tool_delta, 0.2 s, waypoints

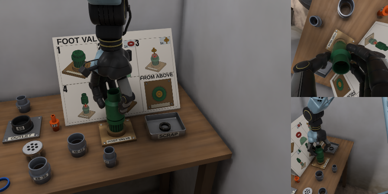R -91 421 611, -1 100 0, -68 0 73, 52, tips 0 -35 176, 30 27 176, 0 40 179, -30 27 177. Camera 548, 0 55 84, 100 0 0

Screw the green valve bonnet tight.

R501501499500499550485t500512497i500499500m500487498r500499499
